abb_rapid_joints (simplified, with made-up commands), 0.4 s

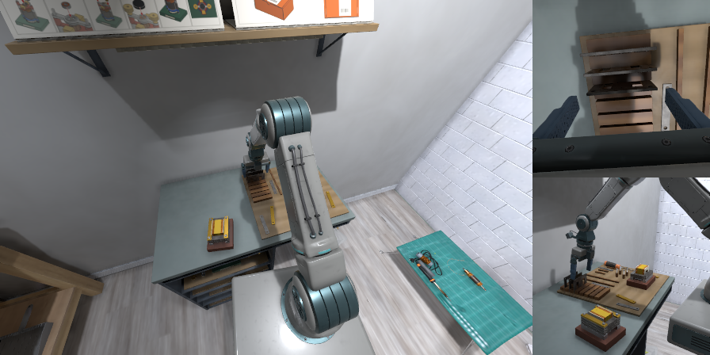R joints -8 42 0 94 1 35 -1, 640 82 98, 15 3 -99, 14 -99 -1, 108. Torso joints 587. Base. Camera 2 137 748, 67 -11 -73, -17 -99 0
MoveAbsJ [-7.9,41.9,-0.1,94.3,0.9,35.0,-1.0], v10, fine, tool0;
g_MoveTo 107.7;
Set_torso [587.5];
Set_base [0.0,0.0,0.0];

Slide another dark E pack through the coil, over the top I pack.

MoveAbsJ [-7.6,43.8,0.2,94.3,0.8,33.1,-1.6], v50, fine, tool0;
